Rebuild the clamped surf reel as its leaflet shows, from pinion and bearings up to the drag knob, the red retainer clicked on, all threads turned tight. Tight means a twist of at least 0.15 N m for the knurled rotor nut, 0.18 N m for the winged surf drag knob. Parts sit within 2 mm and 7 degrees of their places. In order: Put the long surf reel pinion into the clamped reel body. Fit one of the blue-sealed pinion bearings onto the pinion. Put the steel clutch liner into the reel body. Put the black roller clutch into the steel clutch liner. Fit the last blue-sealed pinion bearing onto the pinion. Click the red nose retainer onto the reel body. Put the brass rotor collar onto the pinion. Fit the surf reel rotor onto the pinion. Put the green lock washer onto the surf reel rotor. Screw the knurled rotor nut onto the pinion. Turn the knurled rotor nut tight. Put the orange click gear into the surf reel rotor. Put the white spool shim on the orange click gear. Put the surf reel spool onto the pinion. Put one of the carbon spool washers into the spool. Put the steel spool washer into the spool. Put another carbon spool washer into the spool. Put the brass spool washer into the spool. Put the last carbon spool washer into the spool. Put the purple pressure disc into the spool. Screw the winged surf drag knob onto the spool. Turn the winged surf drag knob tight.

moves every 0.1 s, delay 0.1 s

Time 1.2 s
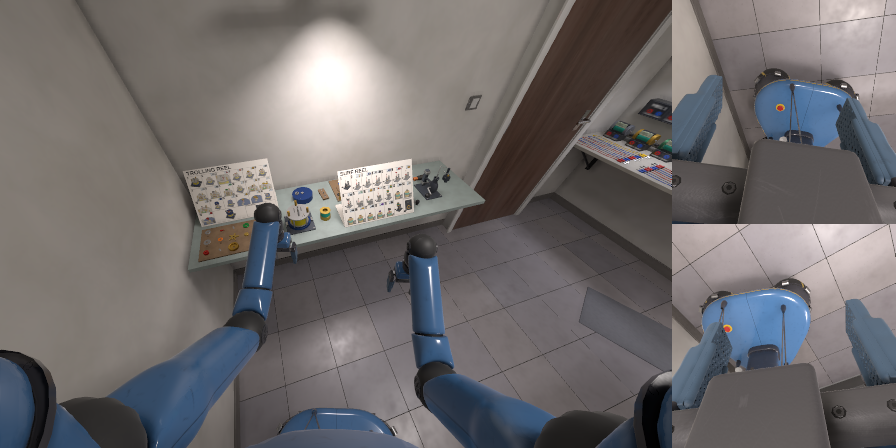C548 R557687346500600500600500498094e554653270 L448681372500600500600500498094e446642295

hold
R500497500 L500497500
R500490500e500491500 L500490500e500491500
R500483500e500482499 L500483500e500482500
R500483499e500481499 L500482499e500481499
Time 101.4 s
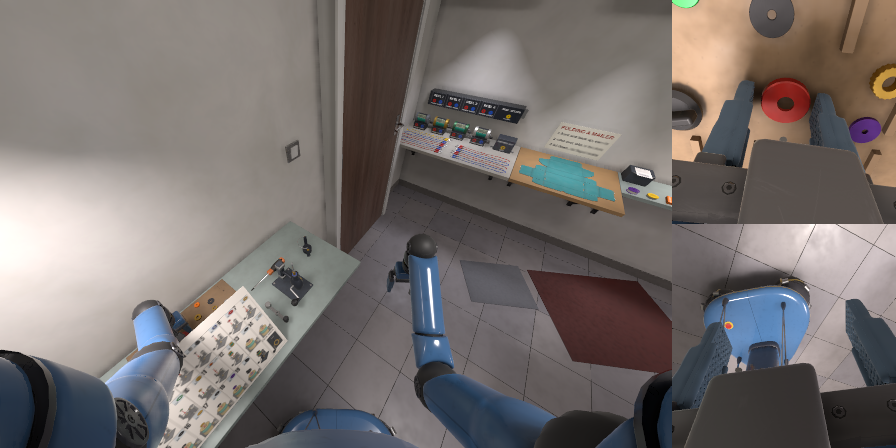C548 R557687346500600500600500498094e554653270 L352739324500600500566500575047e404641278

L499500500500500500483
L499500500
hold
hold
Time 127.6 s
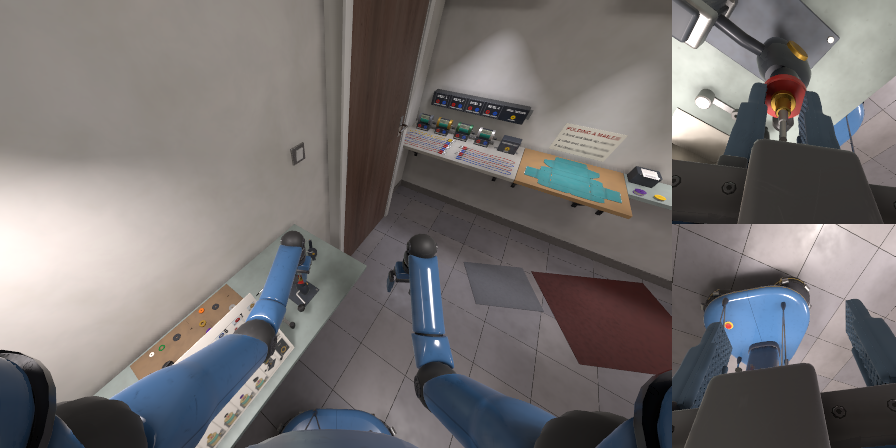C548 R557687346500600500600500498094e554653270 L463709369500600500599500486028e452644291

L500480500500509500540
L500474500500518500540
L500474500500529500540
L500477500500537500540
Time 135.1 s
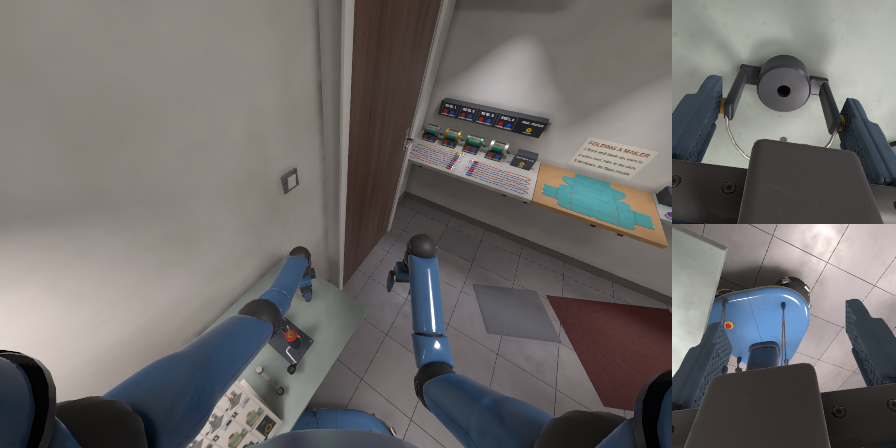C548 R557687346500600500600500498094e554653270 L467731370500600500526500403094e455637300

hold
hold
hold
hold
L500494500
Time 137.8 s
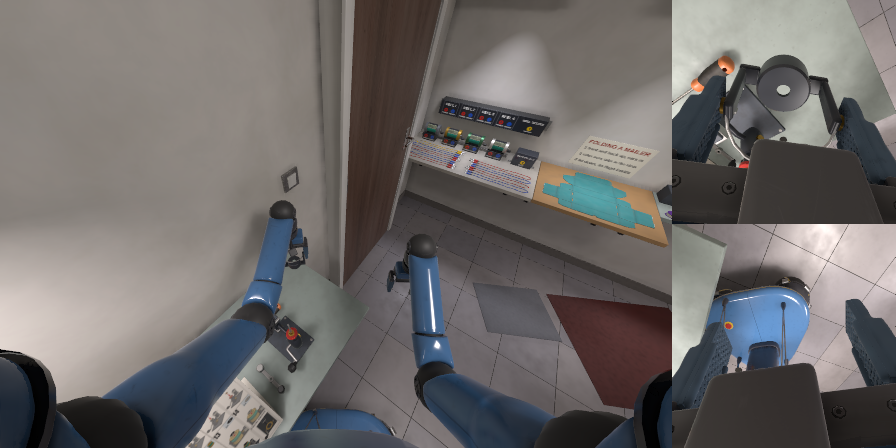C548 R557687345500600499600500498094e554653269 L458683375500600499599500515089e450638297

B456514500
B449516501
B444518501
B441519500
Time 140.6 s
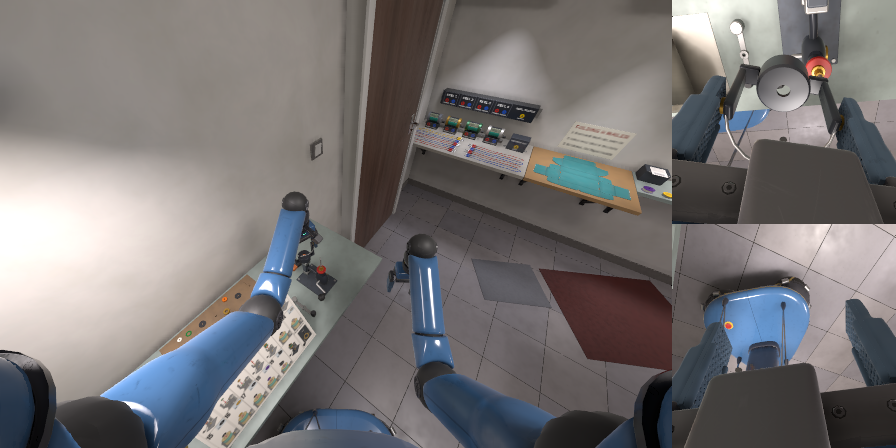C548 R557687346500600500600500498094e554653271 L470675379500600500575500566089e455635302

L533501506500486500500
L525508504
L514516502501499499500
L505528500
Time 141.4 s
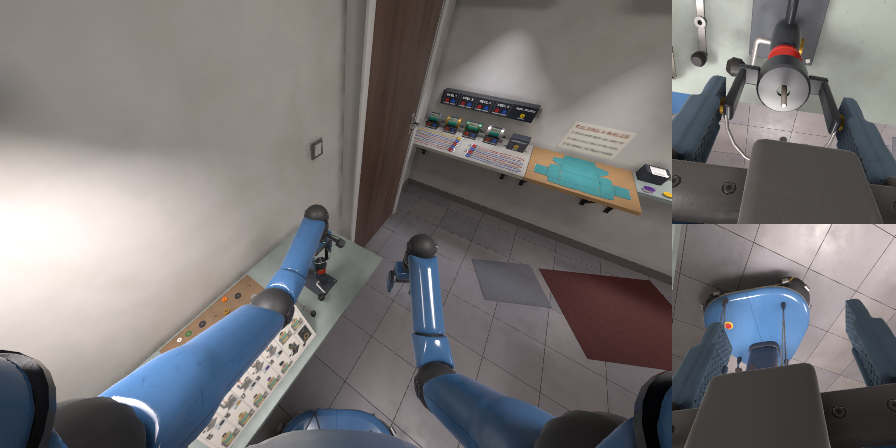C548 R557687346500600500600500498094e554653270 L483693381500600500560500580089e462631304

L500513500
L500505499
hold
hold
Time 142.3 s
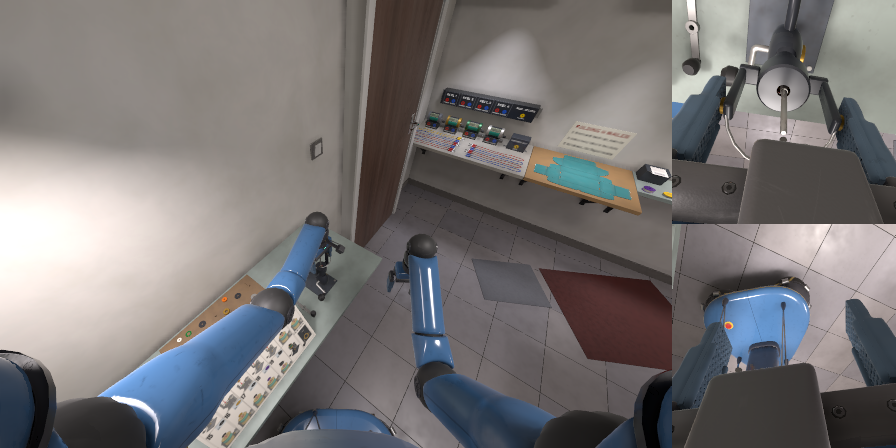C548 R557687346500600500600500498094e554653270 L483699381500600500560500580089e462631304

L500504500
L500505500
L500505500
L500504500
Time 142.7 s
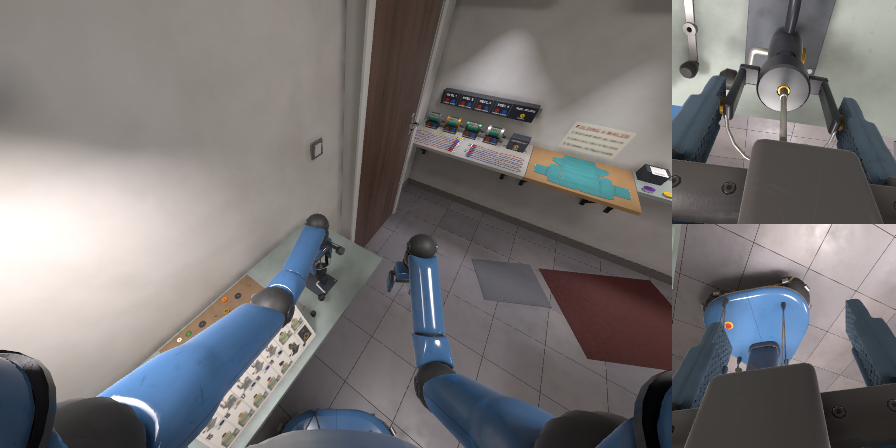C548 R557687346500600500600500498094e554653270 L483701381500600500560500580089e462631305

L500504500
hold
hold
hold
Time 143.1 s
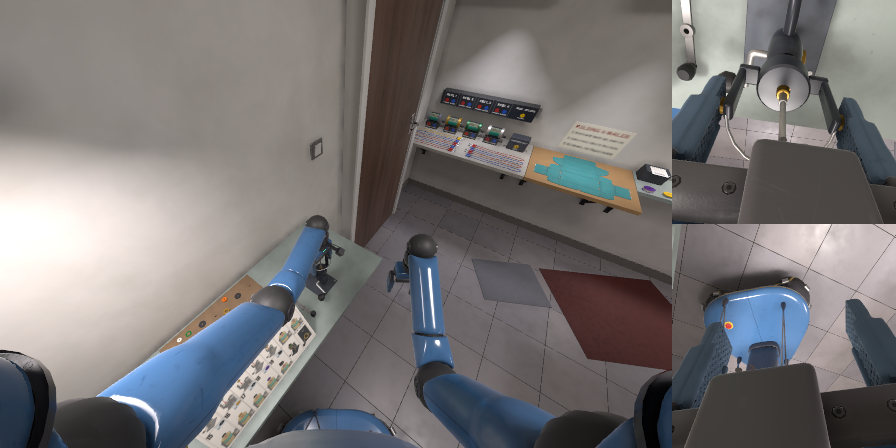C548 R557687346500600500600500498094e554653270 L483703381500600500560500580089e462630305

L500500499500500500510
hold
hold
hold
hold
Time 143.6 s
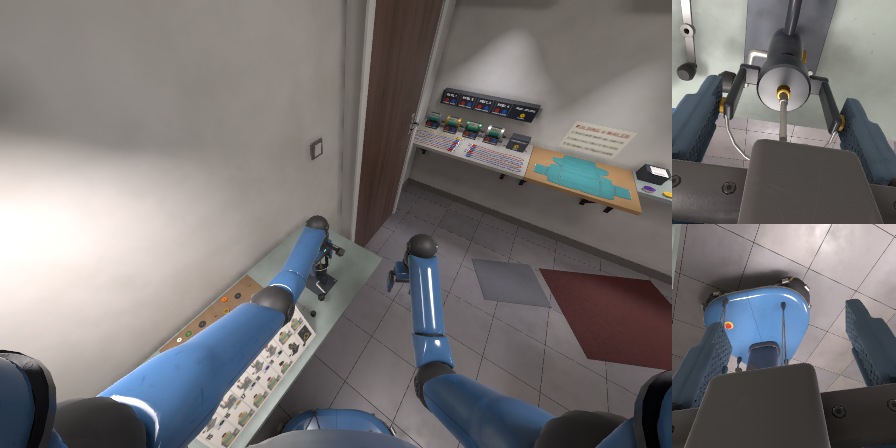C548 R557687346500600500600500498094e554653270 L483703381500600500560500580094e462631305

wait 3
L500499500
L500495500
L500490500
L500481500
L500473500
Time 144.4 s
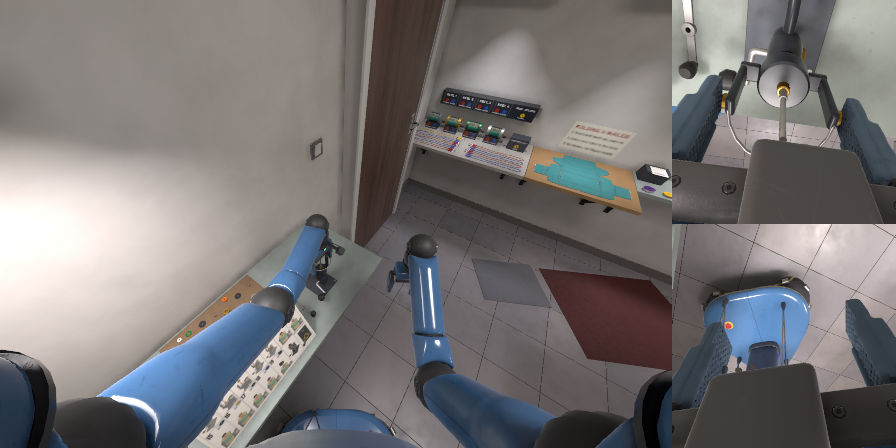C548 R557687346500600500600500498094e554653270 L483701381500600500560500580094e462631305

L500470499
L500472499
L500479500
L500487500
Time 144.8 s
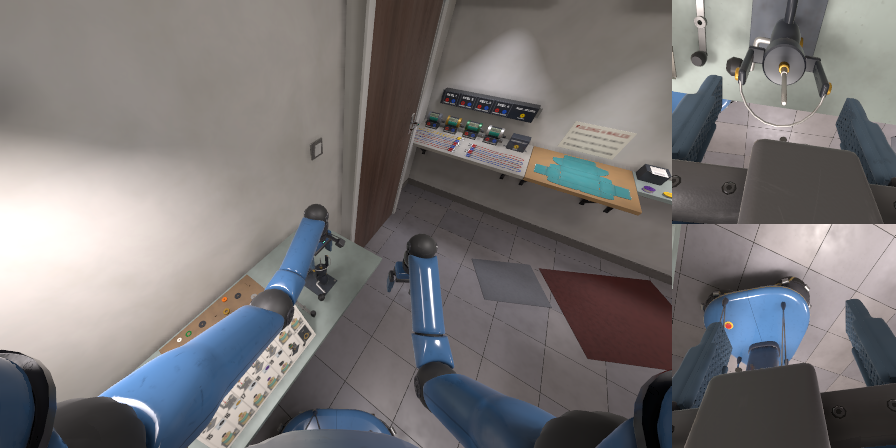C548 R557687346500600500600500498094e554653270 L483689381500600500560500580094e462632304

L500494500
L500498500
hold
hold
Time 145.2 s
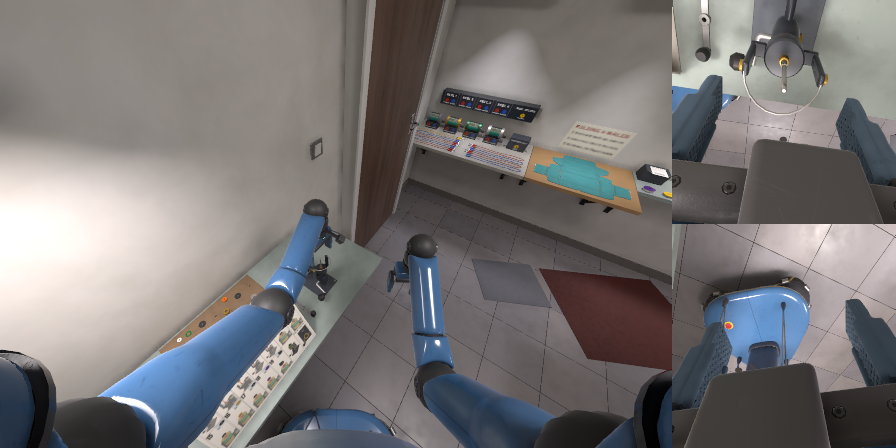C548 R557687346500600500600500498094e554653270 L483685381500600500560500580094e462632304

L495500498500500500460
L487500497500500500460
L476501495500500500460
L465503492500499500460
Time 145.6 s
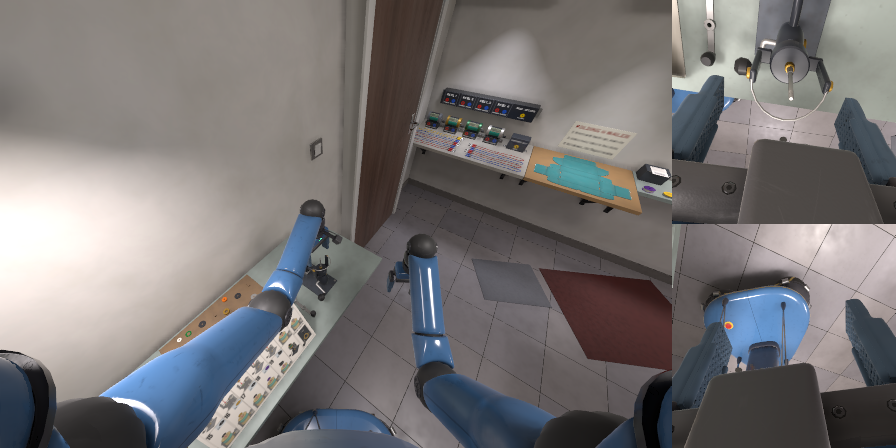C548 R557687346500600500600500498094e554653270 L479685380500600500560500580084e460633303

L453506488500499500460
L444510487500499500464
L441515486
L441518486500499500500
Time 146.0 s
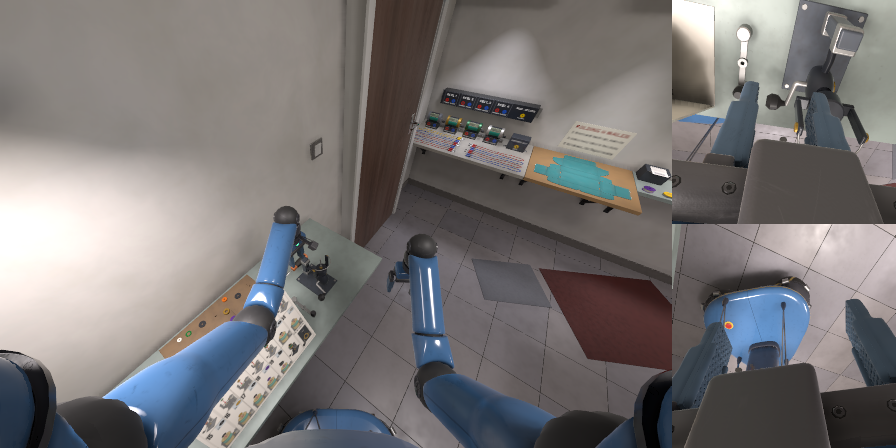C548 R557687346500600500600500498094e554653270 L457689375501600500559500581033e451639297

L441519486500499501500
L441520486500498501500
L442520485
L443520482500499500500
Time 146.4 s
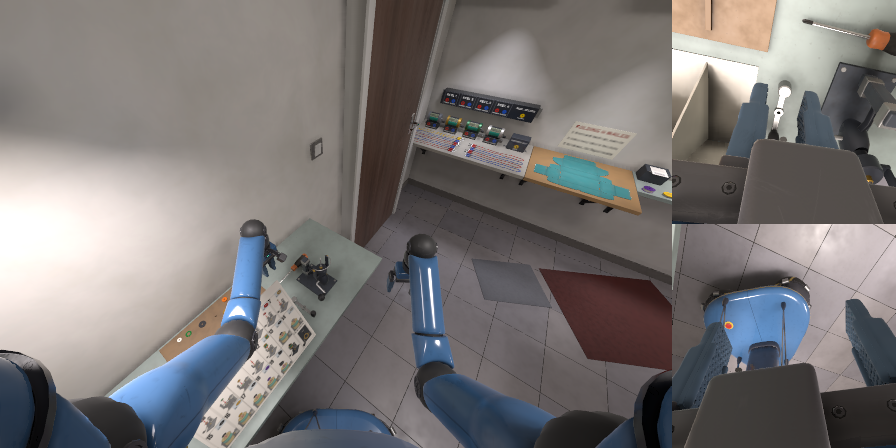C548 R557687346500600500600500498094e554653270 L431698369500600500557500582027e441644290

L444520479500499500500
L445520476500499501500
L445519474500498501500
L447520472
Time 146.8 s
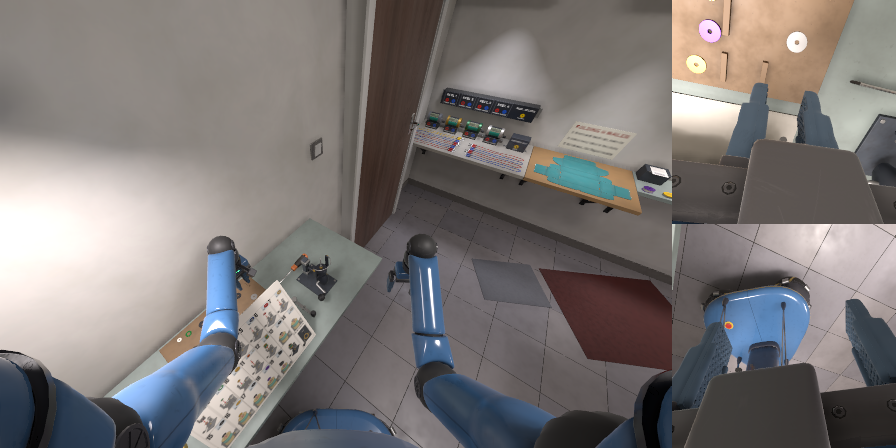C548 R557687346500600500600500498094e554653270 L406707359500600500556500583027e432647284

L449520469500499501500
L451519466500499501500
L452519464500498500500
L452519463
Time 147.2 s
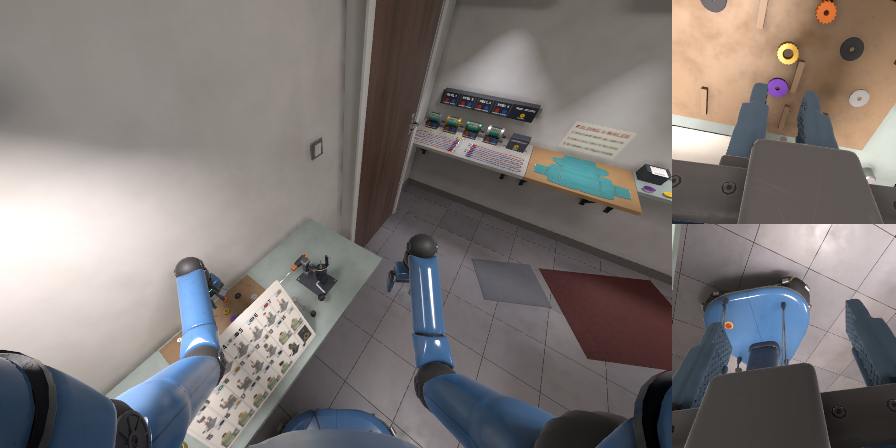C548 R557687346500600500600500498094e554653270 L383716345501600500554500584027e425649278

L454520464500499501500
L457521466
L465522472
L473522479
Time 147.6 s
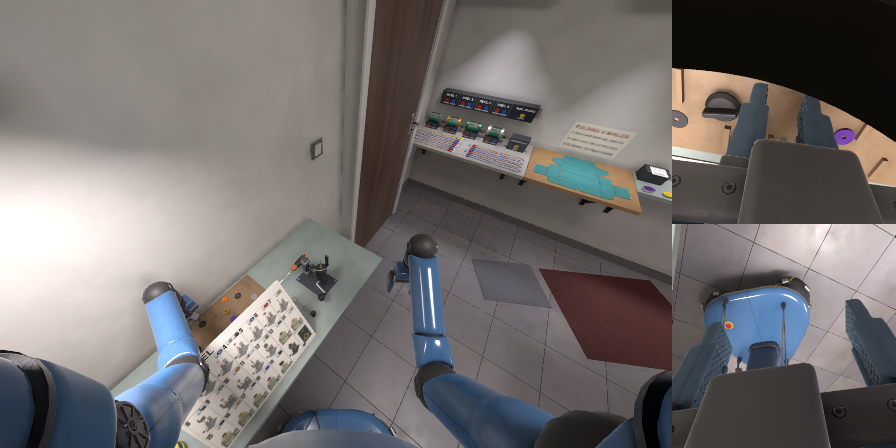C548 R557687346500600500600500498094e554653270 L363725330500600500553499585027e417648273

L485518488
L494512496
L499506499
hold
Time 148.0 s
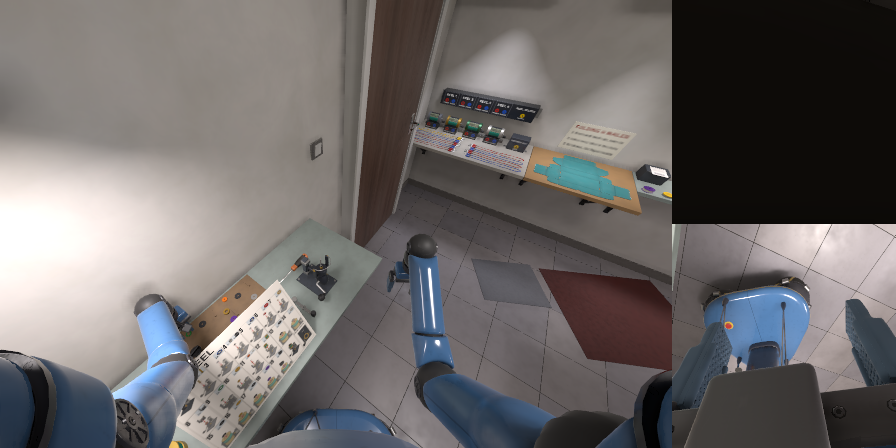C548 R557687346500600500600500498094e554653270 L358733325500600500553500585027e412646273

hold
hold
L499503501500499500500
L498508502
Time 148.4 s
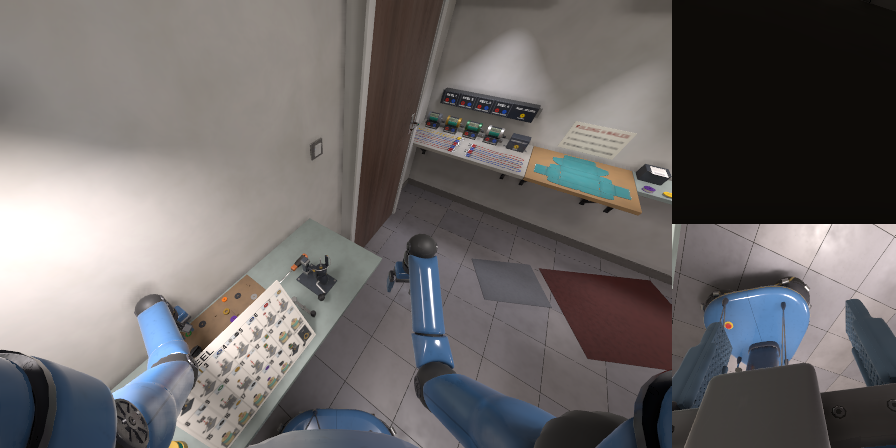C548 R557687346500600500600500498094e554653270 L357733325500600500553500585027e412646273

L497513502500498500500
L498517501500497500500
L499513501
L500507500500499500500
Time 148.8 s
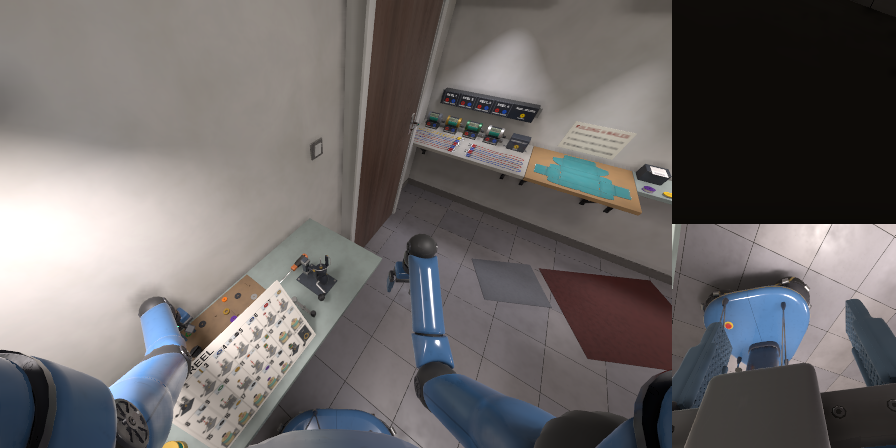C548 R557687346500600500600500498094e554653270 L357739326500600500550500587027e408643277

L500503500
hold
hold
hold
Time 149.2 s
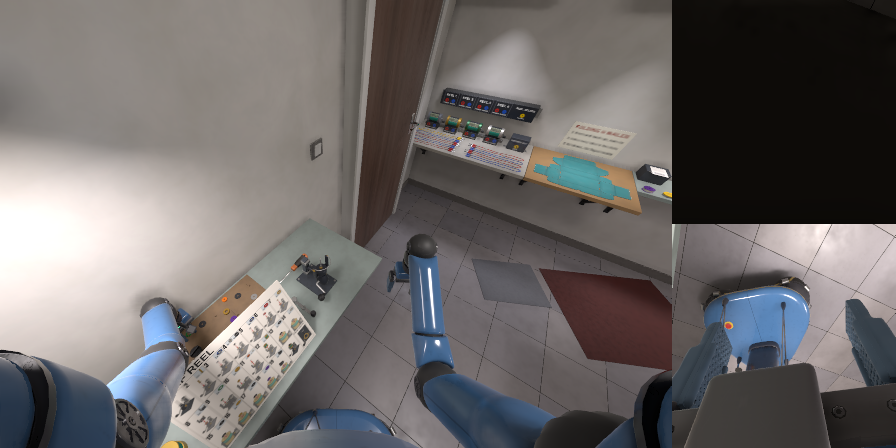C548 R557687346500600500600500498094e554653270 L356740326500600500549500587027e407642278

L500501500500500500488
hold
hold
hold
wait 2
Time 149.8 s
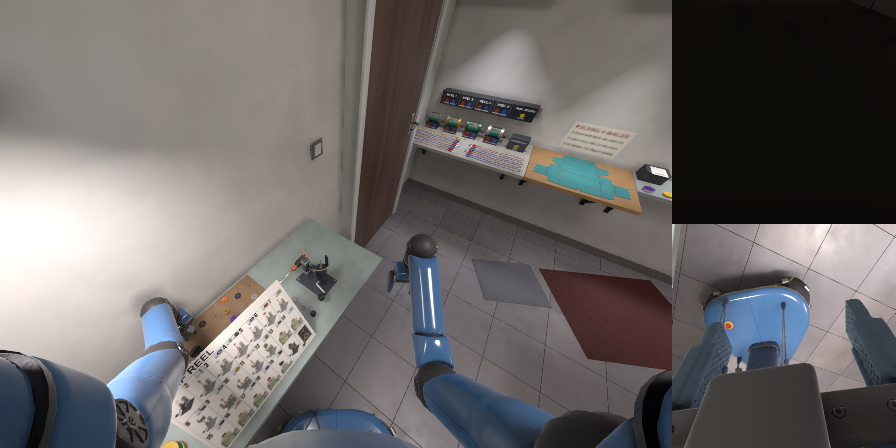C548 R557687346500600500600500498094e554653270 L356740326500600500549500587021e407642278

hold
L500501500500500500493
L500501500500500500504
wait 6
L500495500
L501488500
L505478503
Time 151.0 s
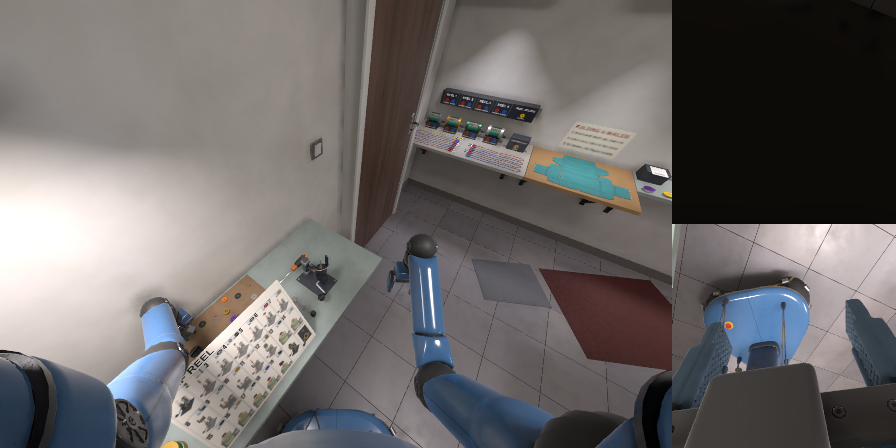C548 R557687346500600500600500498094e554653270 L356739326500600500549500587020e407642278

L511469508500502500500
L524467518500506500500
L536469528500510500500
L544473534500514500500
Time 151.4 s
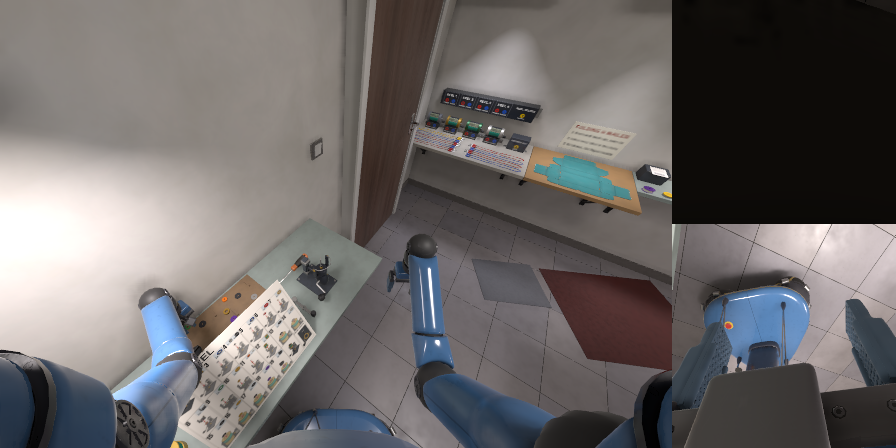C548 R557687346500600500600500498094e554653270 L362727330500600500553500585020e415647274

L547476536500518499500
L548479536499520499500
L548479536500520500500
L549479533500520500500
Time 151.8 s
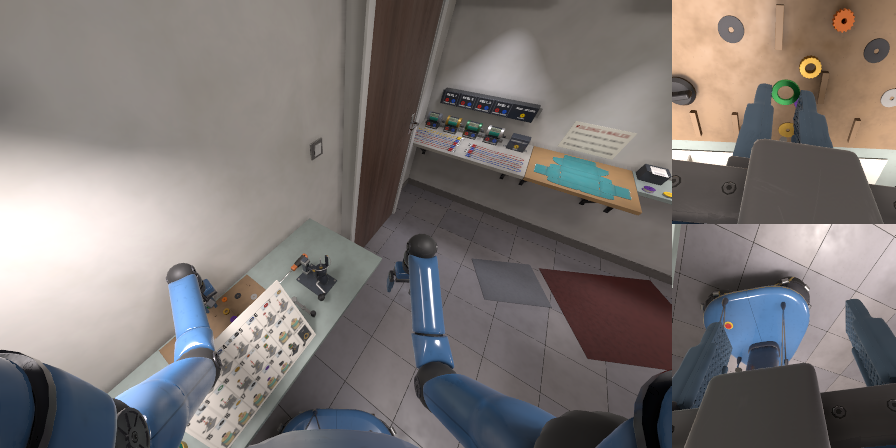C548 R557687346500600500600500498094e554653270 L382716345500600500573501569020e423648277

L550479530500520499500
L551478529500519499500
L553478526500519499500
L554478523500520500500
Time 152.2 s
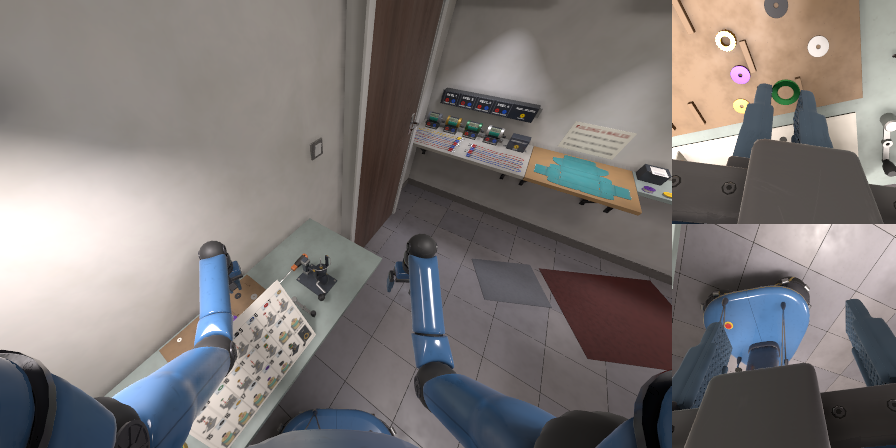C548 R557687346500600500600500498094e554653270 L405707359500600500590501543020e431647284

L555479521500520500500
L556478518500519499500
L556478515500519499500
L557478514500520500500
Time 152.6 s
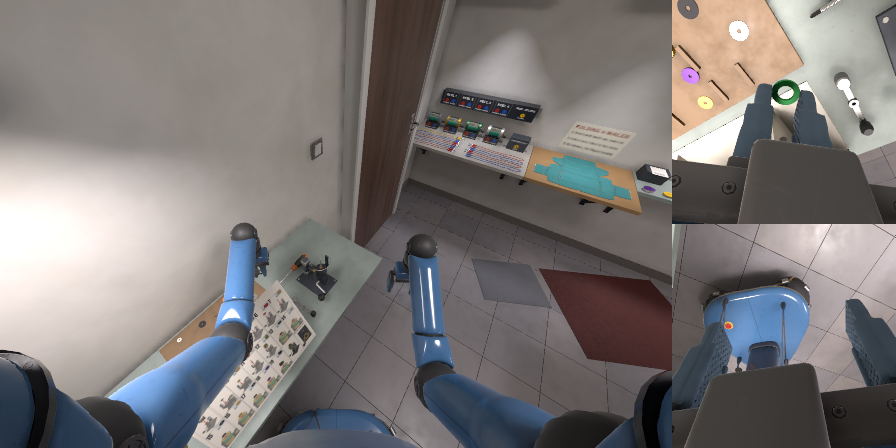C548 R557687346500600500600500498094e554653270 L429697369499600500599501514020e439644290

L558479513500519500500
L558480512500518499500
L558482511500516499500
L557488510500511500500
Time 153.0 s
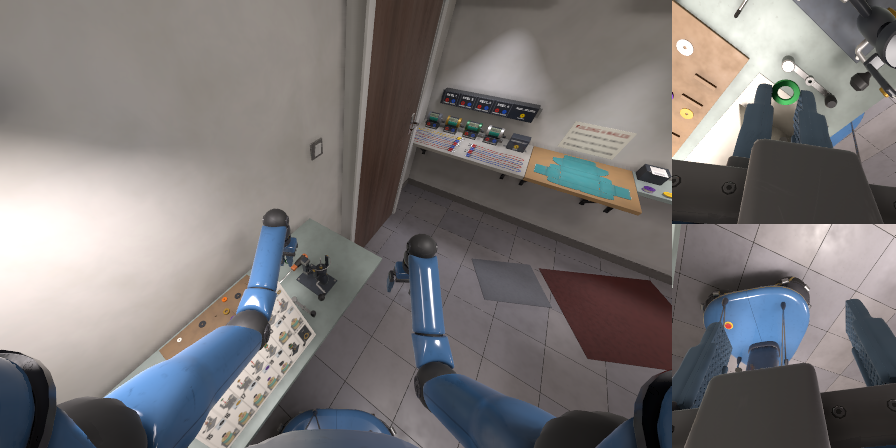C548 R557687346500600500600500498094e554653270 L455688375499600500599501485020e449640296

L554495508500506500500
L543501505
L531508503
L516518501500500499500
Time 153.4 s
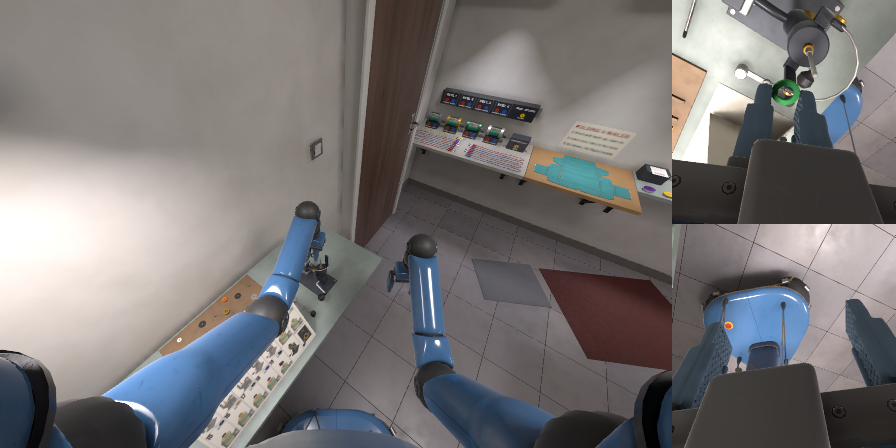C548 R557687346500600500600500498094e554653270 L478685378499600500596501474020e459635301

L504527500
L500533500
L499533500
L500524500
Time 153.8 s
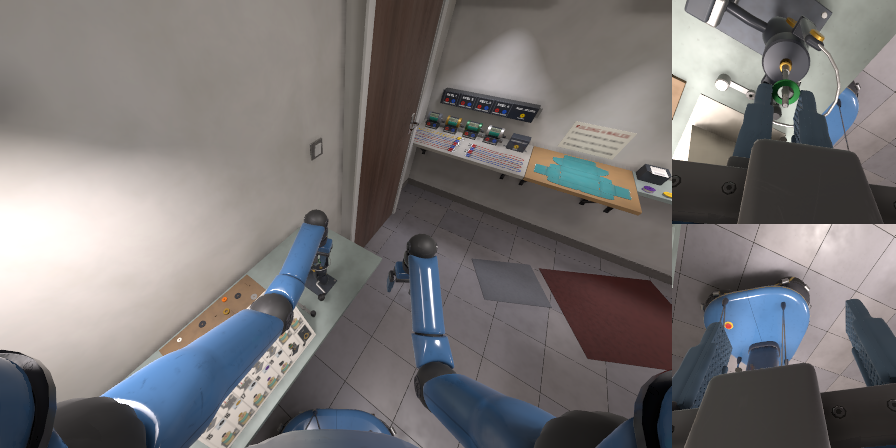C548 R557687346500600500600500498094e554653270 L483696379500600499596500474020e462634302

L500514500
L500506500
hold
L500500499
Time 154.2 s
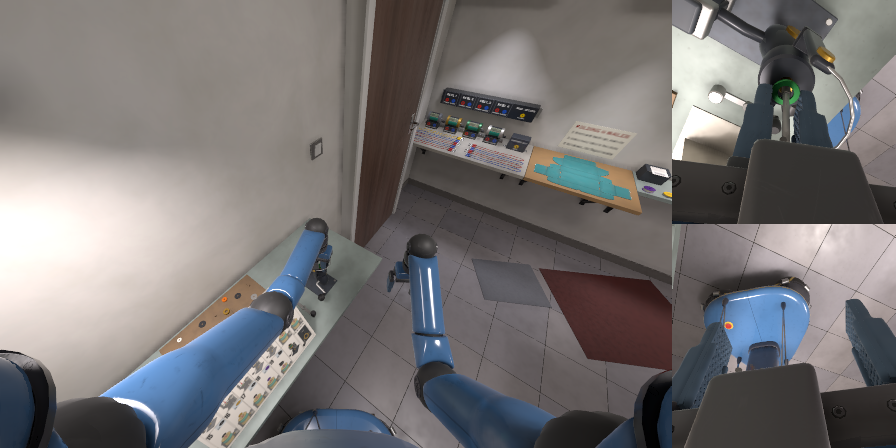C548 R557687346500600500600500498094e554653270 L483704379500600500596500474020e462633303

hold
hold
hold
L500501500
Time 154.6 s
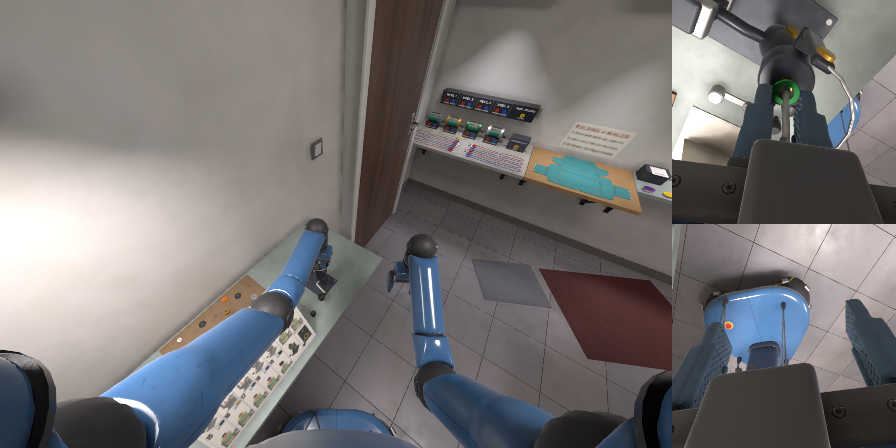C548 R557687346500600500600500498094e554653270 L483704379500600500596500474020e462633303

L500503500
L500504500
L500504500
L500504500
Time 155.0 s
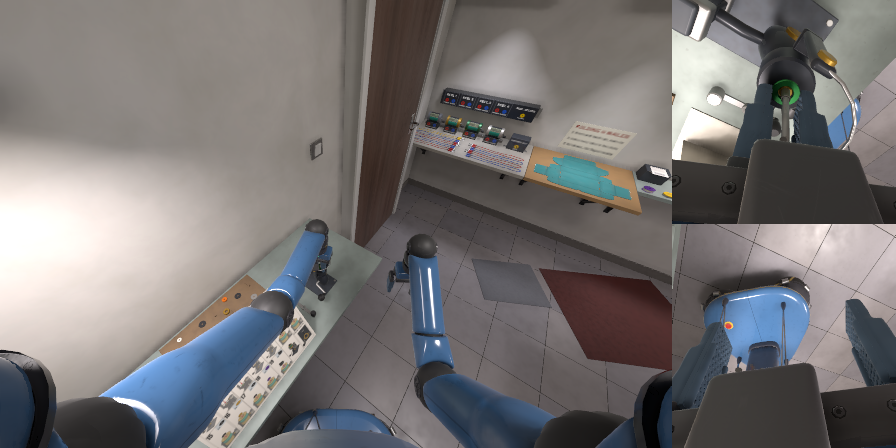C548 R557687346500600500600500498094e554653270 L483706379500600500596500474020e462633303

L500505500
L500503500
hold
hold
